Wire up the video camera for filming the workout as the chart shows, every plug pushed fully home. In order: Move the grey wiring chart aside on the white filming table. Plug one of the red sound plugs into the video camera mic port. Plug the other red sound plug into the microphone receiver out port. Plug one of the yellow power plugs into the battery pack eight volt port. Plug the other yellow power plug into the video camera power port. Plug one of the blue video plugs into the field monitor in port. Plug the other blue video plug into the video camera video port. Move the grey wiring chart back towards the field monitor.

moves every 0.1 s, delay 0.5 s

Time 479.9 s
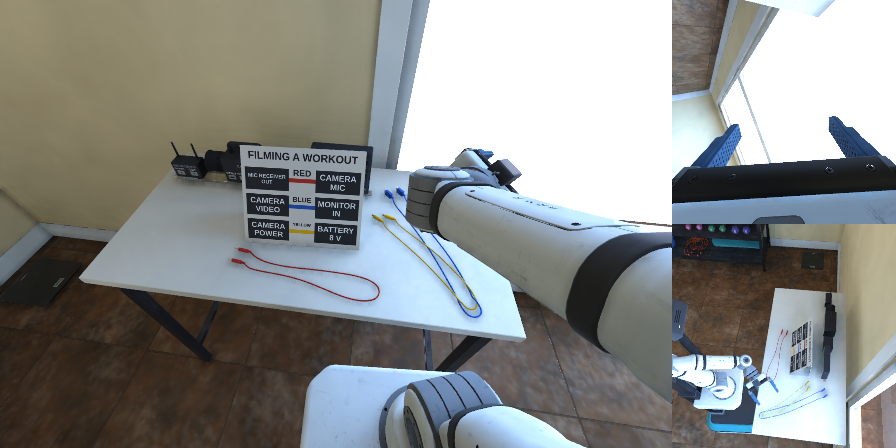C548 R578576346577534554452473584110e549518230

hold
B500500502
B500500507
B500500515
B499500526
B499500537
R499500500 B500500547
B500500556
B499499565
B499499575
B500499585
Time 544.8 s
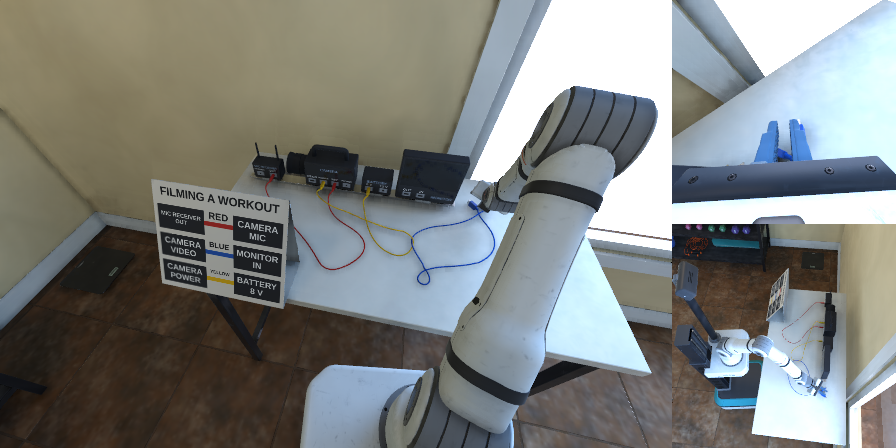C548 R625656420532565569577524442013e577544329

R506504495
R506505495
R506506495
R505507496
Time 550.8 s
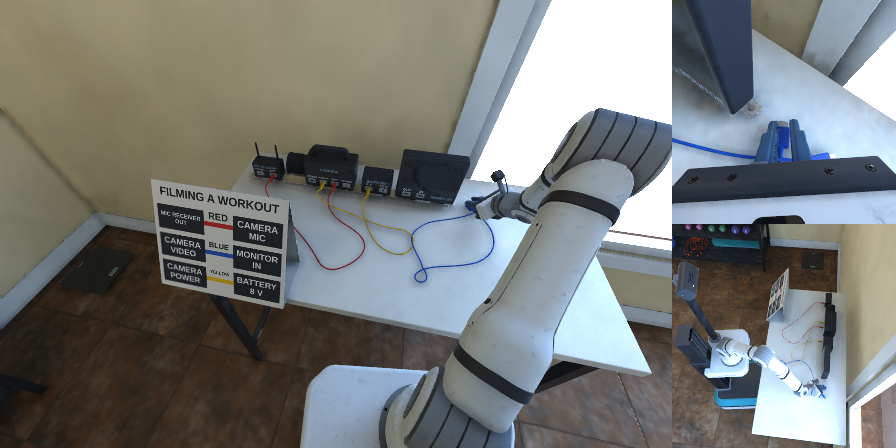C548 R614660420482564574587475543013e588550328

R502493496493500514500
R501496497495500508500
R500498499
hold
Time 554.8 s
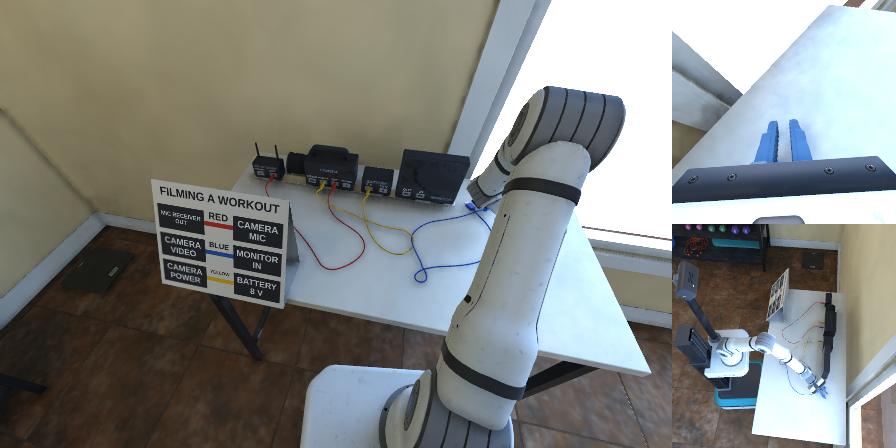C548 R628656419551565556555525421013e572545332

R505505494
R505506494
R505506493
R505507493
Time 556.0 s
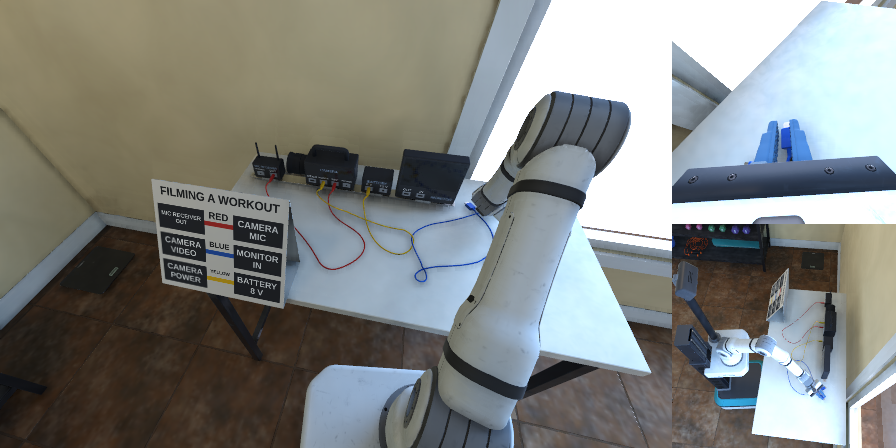C548 R632660416551565557556525421013e576547332

R498491498489500492500
R496491498487500490500
R496493498487500491500
R498496498492500495500
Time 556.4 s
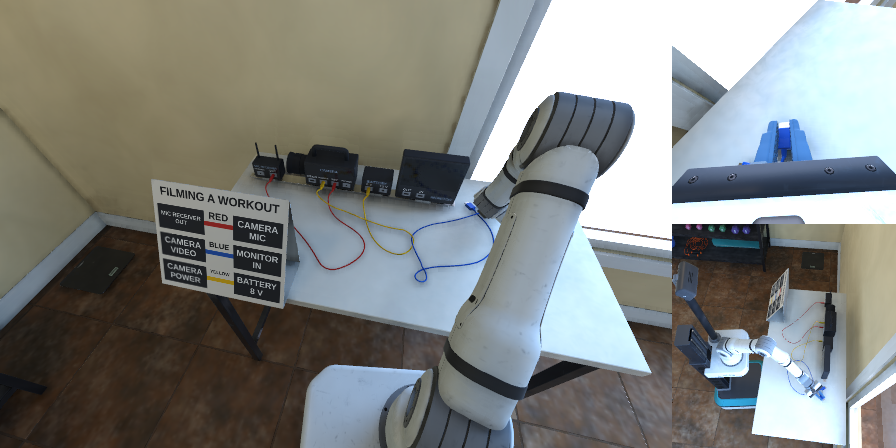C548 R633660414551565557556525421013e576547332

R500499499497500498500
hold
R500500500
hold
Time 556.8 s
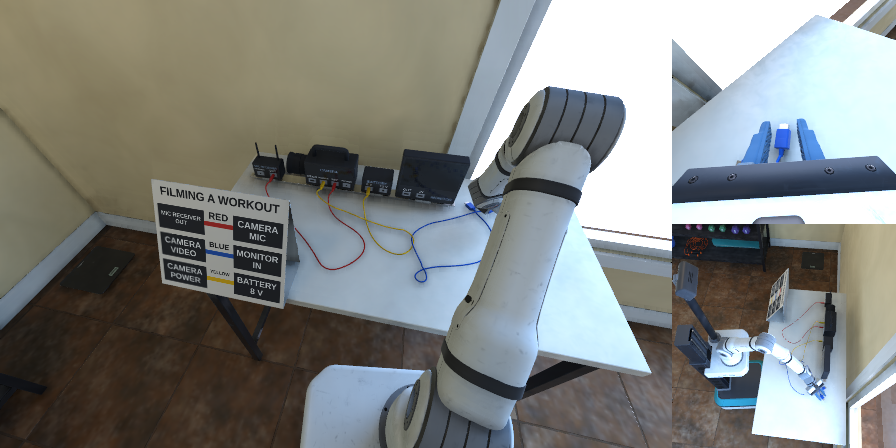C548 R632657413559566546558506419031e573545332

R500499500500499500500
R501497504497493502500
R501494508495486504500
R501492510495483504500
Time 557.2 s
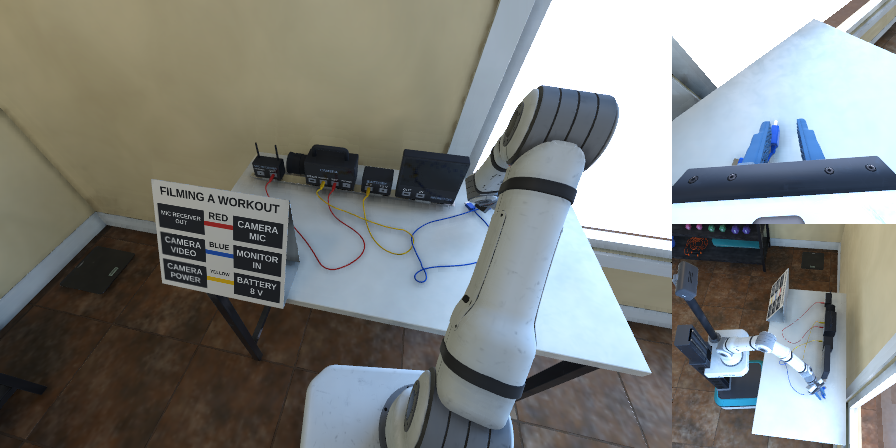C548 R631656413561567543558500418031e571545333

R500492510495482503500
R497494509496481503500
R496494508497481503500
R494495507498481502500
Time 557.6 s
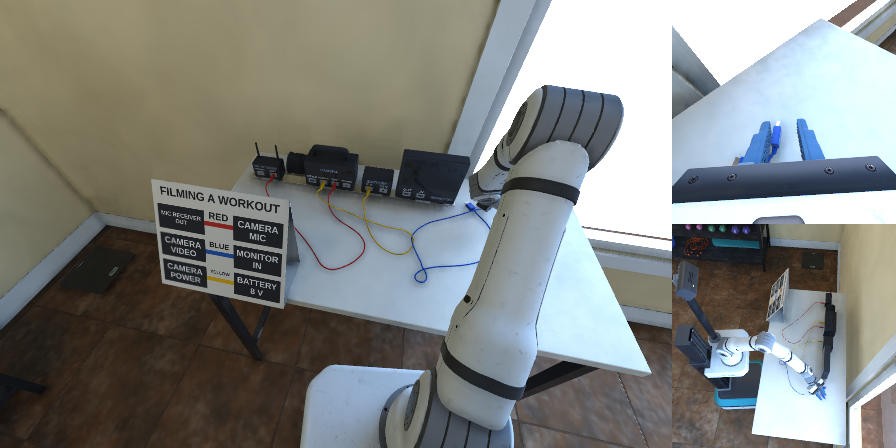C548 R632655414556569545563499423031e572544332

R493497507499481502500
R491499506500481501500
R490499504502481501500
R489500502502481501500
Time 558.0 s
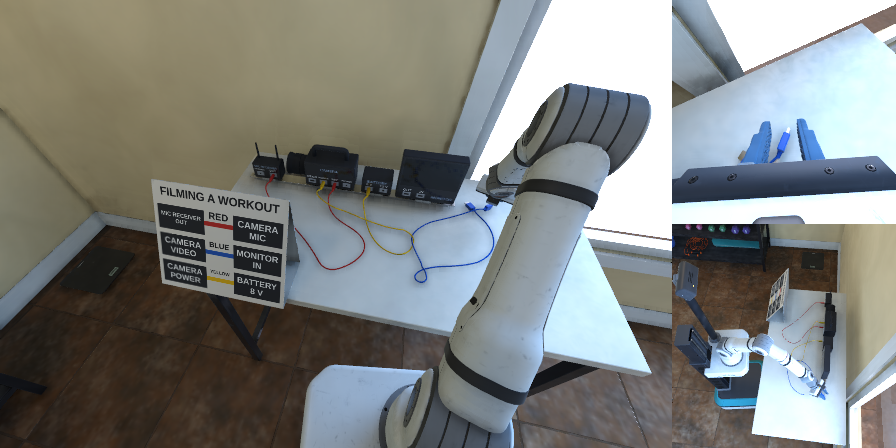C548 R631653418539575554582498443031e575543329

R489501501502481501500
R489503499503481501500
R488504498504481500500
R487504496504481500500
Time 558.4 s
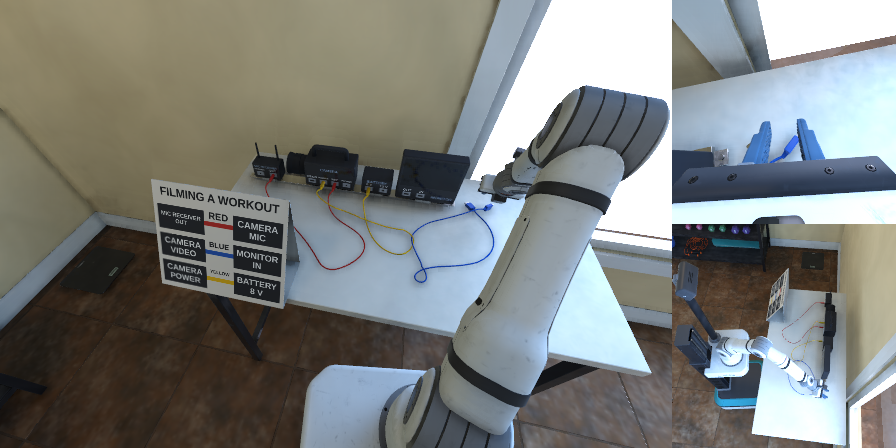C548 R628652421521576561595499468031e579543327

R486505495504482501500
R487504495505483501500
R489503495505485501500
R491503495503488500500
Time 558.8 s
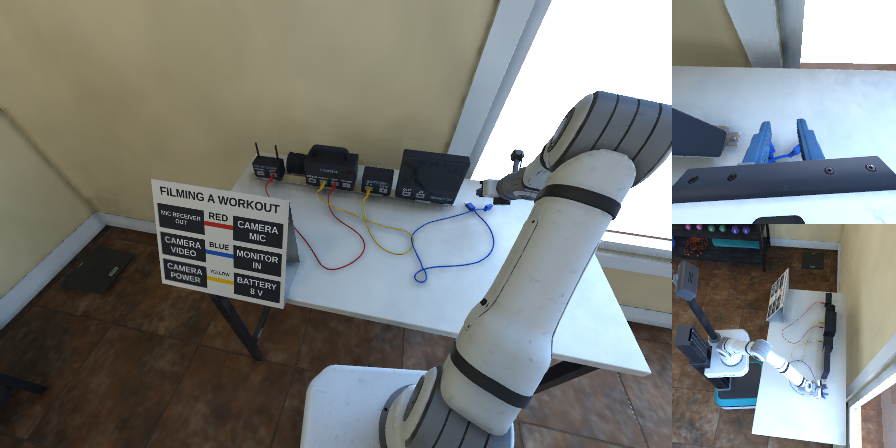C548 R623652421502574568600501496031e582544326

R493503496502492500500
R497501498502496500500
R499500499
hold
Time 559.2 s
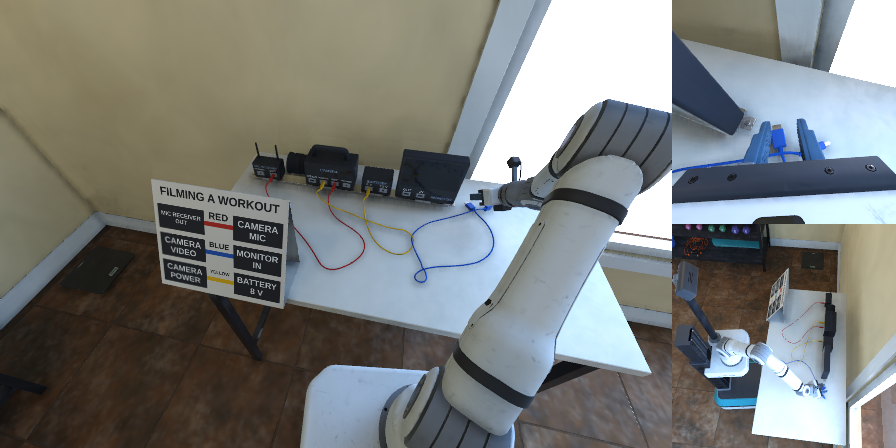C548 R617654419483569571597501522031e587546326

hold
R501510500499500500500
R502519501498501500500
R501520501
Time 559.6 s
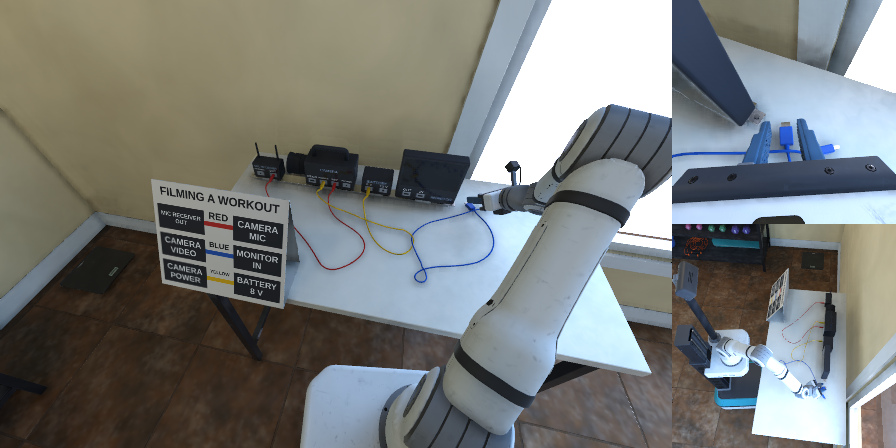C548 R615655418476567571595499532031e589548326

R500515500
R500510499
R501507500
R500503500
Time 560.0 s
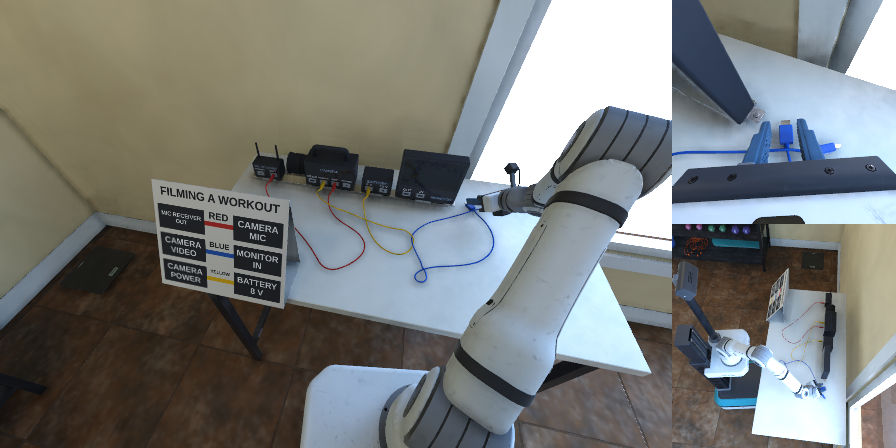C548 R615658418476567570595500532031e589549326

hold
hold
R500503500499500500469
hold
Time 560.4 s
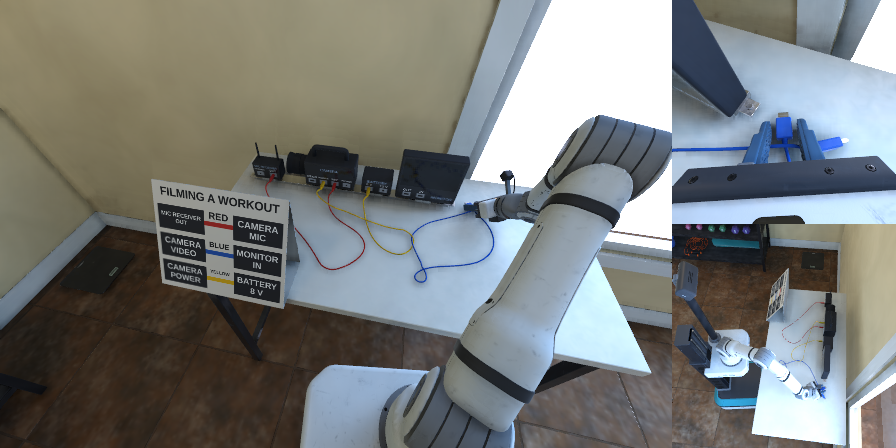C548 R615664418477568570595500532031e591553329

hold
R500503500500500500500
hold
hold
hold
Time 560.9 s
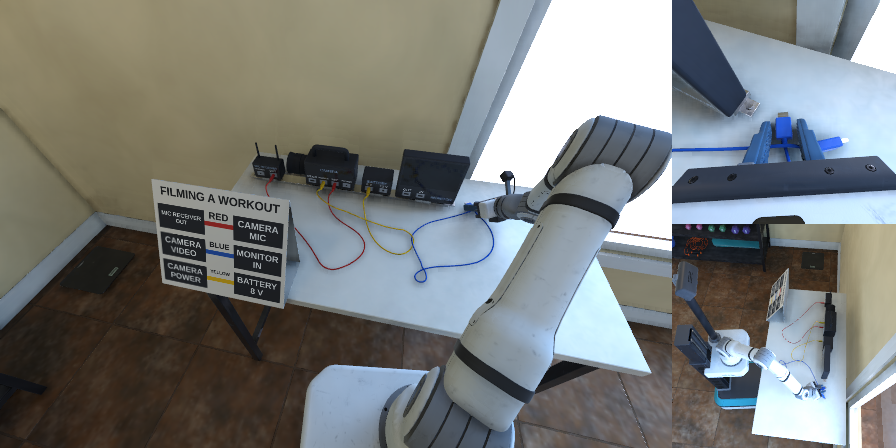C548 R615664418477568570595500531031e591553329

hold
R498488499498501500500
R497474498497502499500
R494466494496504498500
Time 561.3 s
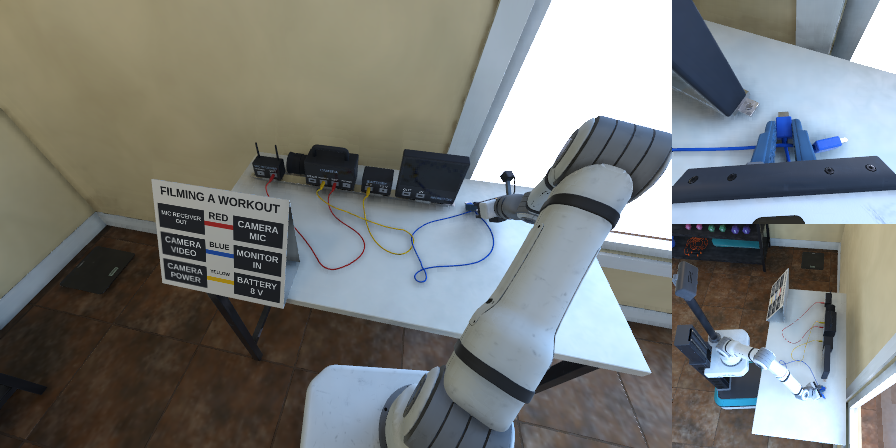C548 R615664418477567570595500531018e591553329

R491470490493507498500
R488475487491511498500
R485479485490513497500
R481482484491514496500
R479486485492514495500
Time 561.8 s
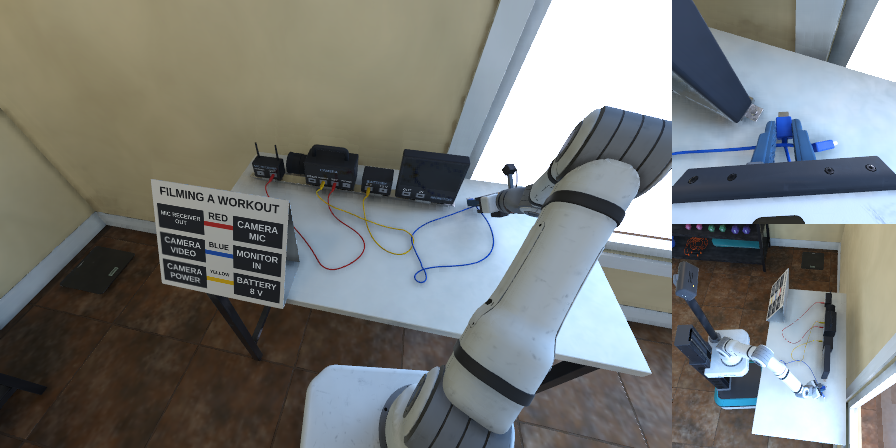C548 R615657418479570569596500529018e589549327

R478489489494514495500
R477491493497513495500
R475494498500511496500
R474496501502510497500
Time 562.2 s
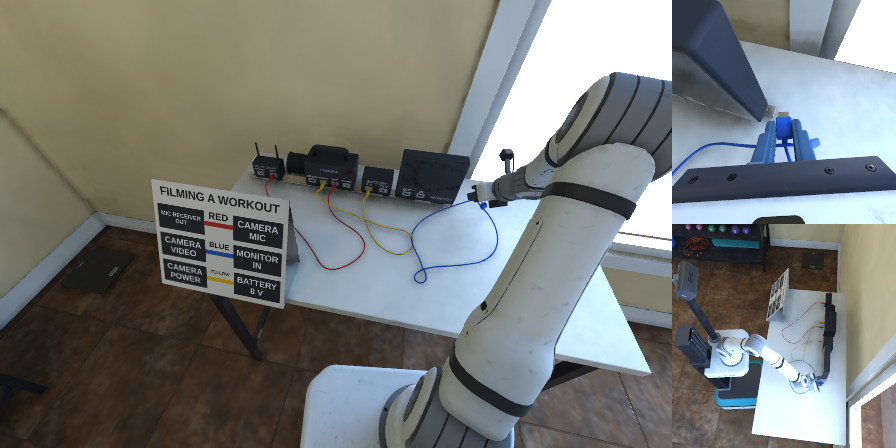C548 R609646412493578562599499513018e578537320

R474498503503508498500
R474498505505507498500
R475500506506505500500
R475501507508503501500
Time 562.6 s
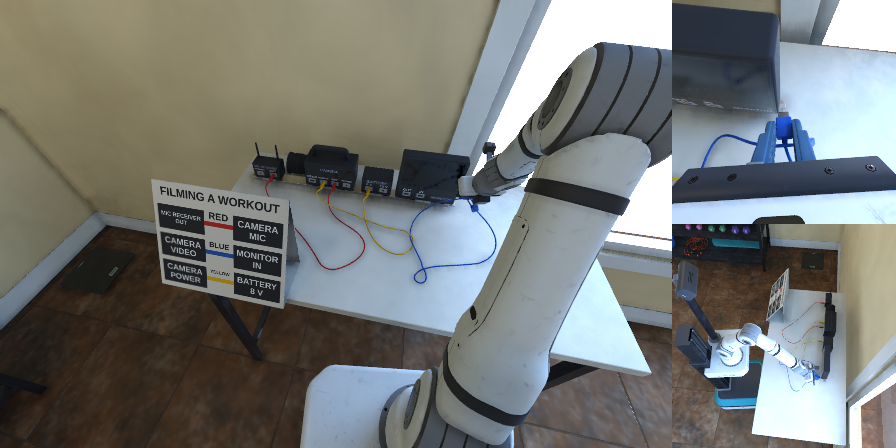C548 R599642408511582556599492493018e566528314

R474502506509501502500
R470502507511500503500
R470503506510500504500
R476503505507499505500
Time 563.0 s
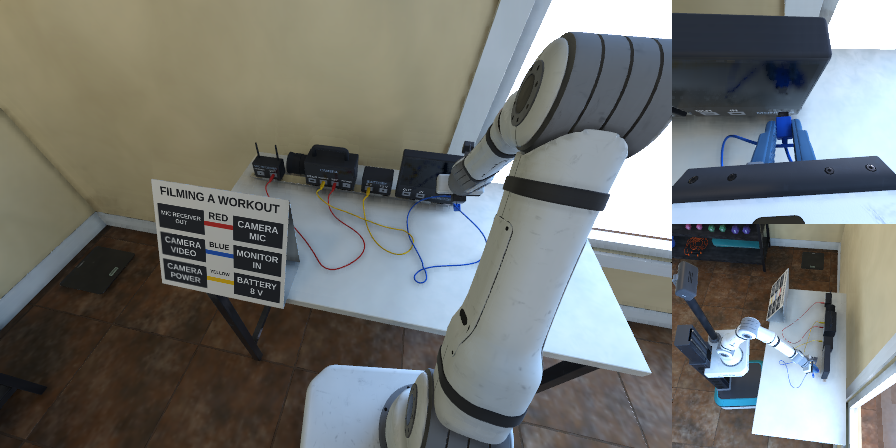C548 R588641410520578559598489481018e558526314

R483501503505499504500
R491500501
hold
hold
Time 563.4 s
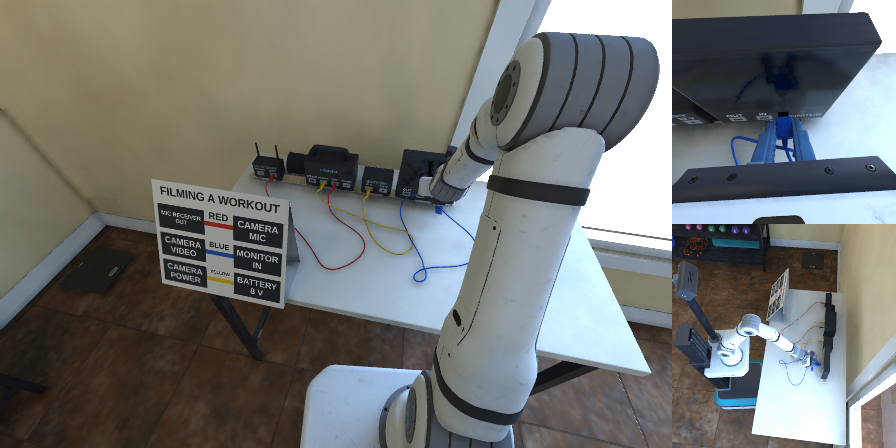C548 R577642412519571568597494478018e553526315

hold
hold
hold
hold
